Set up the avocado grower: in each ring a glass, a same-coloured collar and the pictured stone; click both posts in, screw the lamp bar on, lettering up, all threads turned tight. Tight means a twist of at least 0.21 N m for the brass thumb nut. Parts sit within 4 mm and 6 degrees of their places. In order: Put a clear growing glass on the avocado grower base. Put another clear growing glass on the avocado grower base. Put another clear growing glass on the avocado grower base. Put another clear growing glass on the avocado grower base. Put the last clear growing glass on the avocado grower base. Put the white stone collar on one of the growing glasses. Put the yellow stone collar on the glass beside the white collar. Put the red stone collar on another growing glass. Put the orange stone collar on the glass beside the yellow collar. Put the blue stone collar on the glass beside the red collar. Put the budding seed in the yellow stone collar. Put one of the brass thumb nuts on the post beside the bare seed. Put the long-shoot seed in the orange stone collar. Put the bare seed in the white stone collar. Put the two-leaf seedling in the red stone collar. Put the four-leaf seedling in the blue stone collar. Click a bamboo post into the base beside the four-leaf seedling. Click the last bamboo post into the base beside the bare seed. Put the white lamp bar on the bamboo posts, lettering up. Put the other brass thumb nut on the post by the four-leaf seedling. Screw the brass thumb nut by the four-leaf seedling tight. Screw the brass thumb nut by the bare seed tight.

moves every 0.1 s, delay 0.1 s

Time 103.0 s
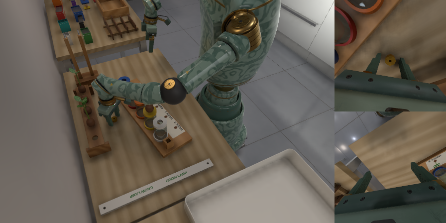C549 R475672516485599497519499402110e485603589 L438705414500600500464500407050e505635390

hold
hold
L501498500
L501491500
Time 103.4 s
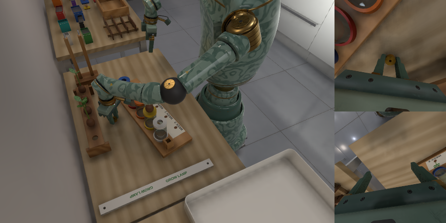C549 R475672516485599497519499402110e485603589 L438704414500600500464500407027e505635390

L503481499
L511469497
L519461495
L526456492500500500500
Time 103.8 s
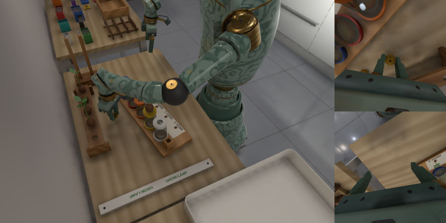C549 R475672516486599497519499402110e485603589 L442693413499600500464500407027e507630383

L530455491
L531456491
L531456491
L531455490
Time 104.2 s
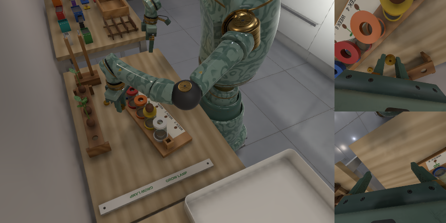C549 R475672516486599497519499402110e485603589 L454675410498600500464499407027e516620371

L531455490
L531455491
L531456491
L530457491
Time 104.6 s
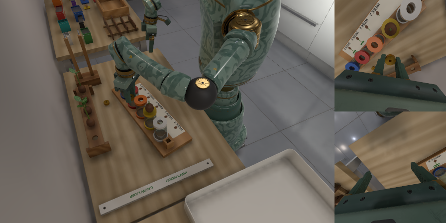C549 R475672516486599497519499402110e485603589 L467656406498600500464499407027e525610363

L527460492
L521469494
L515480496
L508490498
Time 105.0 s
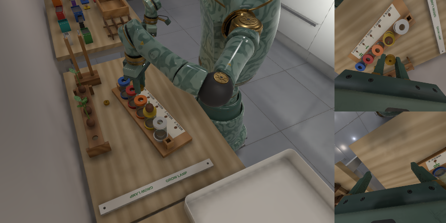C549 R475672516485599497519499402110e485603589 L476643403499600500464500407027e532603359

L502496499
hold
hold
B500500501
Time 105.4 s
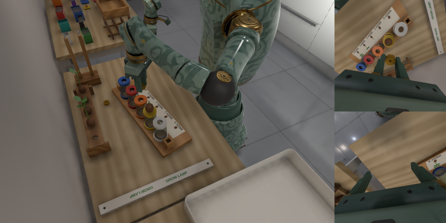C549 R475672516485599497519499402110e485603589 L476643402499600500464500407027e532602359

B500500507
B500500518
B501500533
B501500546
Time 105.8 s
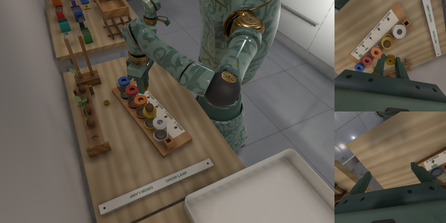C549 R473672511486599496524499403110e480603584 L481643398499600500468499405027e538602357

B501500557
B501501565
B501501572
B501500576
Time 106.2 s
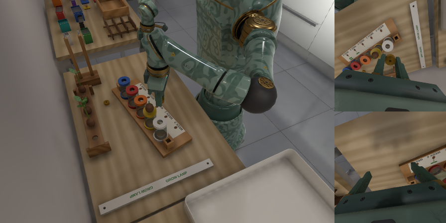C549 R471672491487599493541499409110e465603564 L499643381499600500486500401027e563602351

B501500578
B501500577
B501501572
B501501566
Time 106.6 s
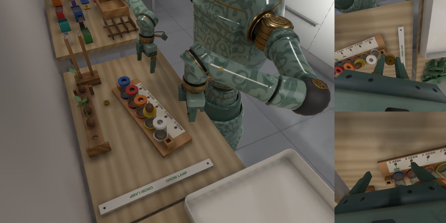C549 R474672467488599491560499420110e451603537 L525643365499600500509500400027e594602351

B501500558
B501500548
B500500535
B500500521
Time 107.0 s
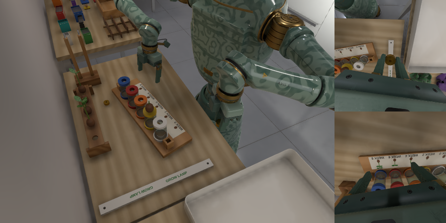C549 R478672451490599489571499430110e446603517 L543643359499600500523500403027e614602354

hold
hold
hold
hold
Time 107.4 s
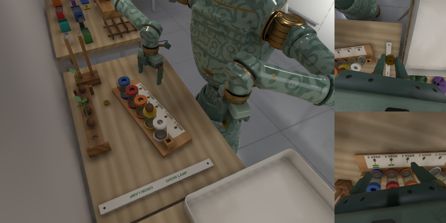C549 R478672450490599489572499430110e445603516 L545643358500600499524500403027e616602355

hold
R493498497499500501500
R484497492499499502500
R471495486498498503500
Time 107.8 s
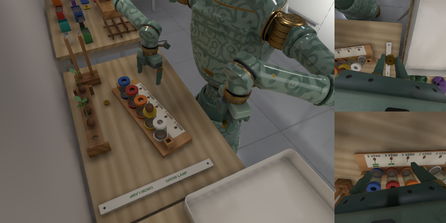C549 R475672449489599488572500431110e445603516 L545643358499600499524500403027e616602355

R462494481496498503500
R455494477495498504500
R453495476495497505460
R453496476495497505460
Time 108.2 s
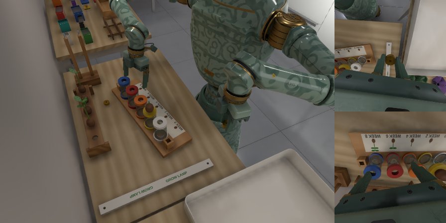C549 R455669439484597481575500434077e445605518 L545643358499600499524500403027e616602355

R452497476495497505464
R452499475495497505500
R452501475495497505500
R452502475494497505500
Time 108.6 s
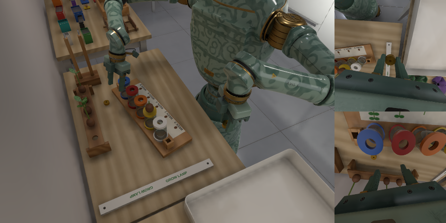C549 R435669428479594475578501437057e446608515 L545643358499600499524500403027e616602355

R453503476494497505500
R455505477494497505500
R459507478494498505500
R472510483496498503500
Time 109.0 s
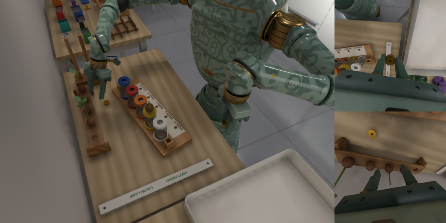C549 R417672419475591467580501440057e447613509 L545643358499600499524500403027e616602355

R485511489498499502500
R494507495
hold
hold
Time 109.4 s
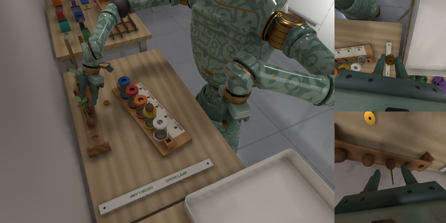C549 R415674417474590466580501441057e448616505 L545643358499600500524500403027e616602355

hold
R501500500
hold
hold
R501499500
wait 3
R498507497
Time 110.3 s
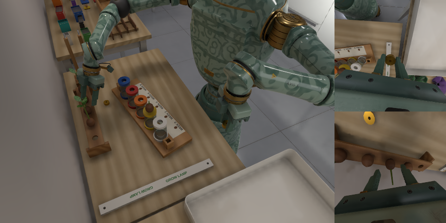C549 R415675417474590466580501441057e448616505 L545643358499600500524500403027e616602355

R496516494
R494524492
R493525491
R494519493
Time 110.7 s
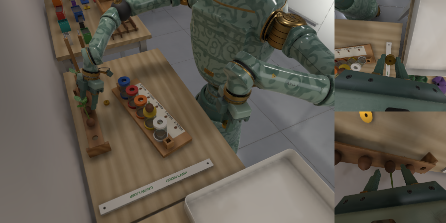C549 R413682414474590466580501441057e450621500 L545643358499600499524500403027e616602355

R497511496
R499504498
hold
hold
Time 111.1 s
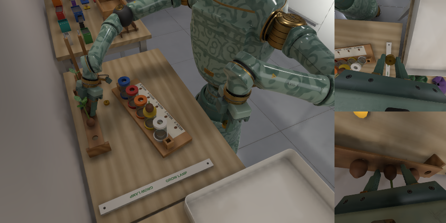C549 R411686413474590466580501441057e451623498 L545643358499600499524500403027e616602355

R501499501500500500497
hold
R500499501500500500497
R500499500500500500497
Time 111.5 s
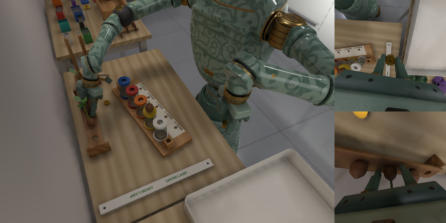C549 R412686413474590466580501441052e451623498 L545643358499600500524500403027e616602355

R500499500500500500497e499496499
R501499500500500500497
R500499501500500500497
R500499501500500500497
